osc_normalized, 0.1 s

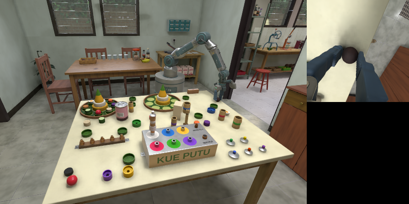R 369 468 27, -2 6 -100, -28 96 6, 42. Base. Camera 1794 -158 694, -89 -1 -45, -2 100 1

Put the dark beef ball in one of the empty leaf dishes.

[0.010, -0.005, 0.032, 0.000, 0.000, 0.000, 0.11, 0.000, 0.000, 0.000]
